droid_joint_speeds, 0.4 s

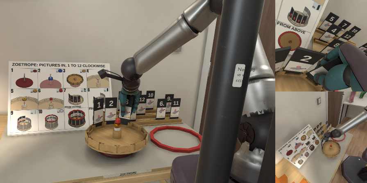R joints -16 35 31 103 -80 40 106, 520 298 118, 5 6 -100, 100 -8 5, 0, tips 16 39 124, 21 55 126, 4 52 125, -13 50 122, -27 49 109. Torso joints 667. Base. Camera -407 314 460, 96 -7 -26, -5 -100 8

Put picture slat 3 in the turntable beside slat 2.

[-0.10, 0.09, -0.03, -0.08, 0.00, 0.15, -0.05, 1.00, 0.000, 0.000, 0.000, 0.000, 0.000, 0.000, 0.000, 0.000, 0.000, 0.000, 0.000, 0.000, 0.000, 0.000, 0.000, 0.000, 0.000, 0.000, 0.000]
